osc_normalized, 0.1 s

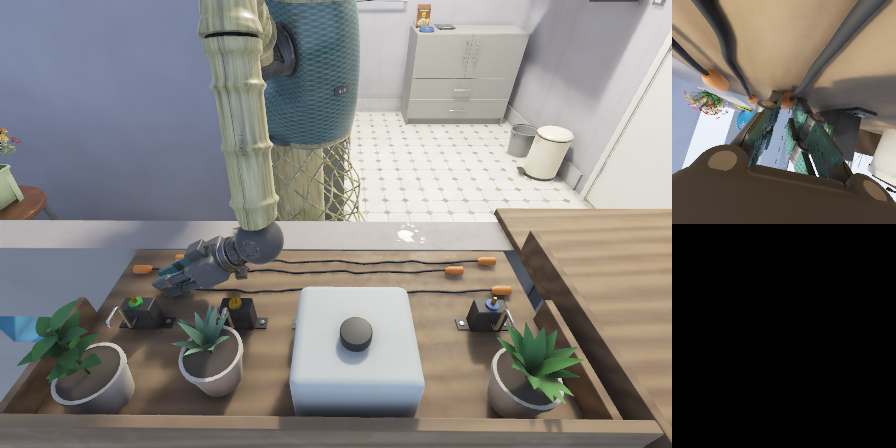R 483 -702 31, -56 -66 -50, 76 -65 -1, 17. Camera 1051 -733 559, -59 49 -64, 64 77 0

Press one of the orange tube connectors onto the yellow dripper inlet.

[0.000, 0.000, 0.000, 0.000, 0.000, 0.000, 1.00]
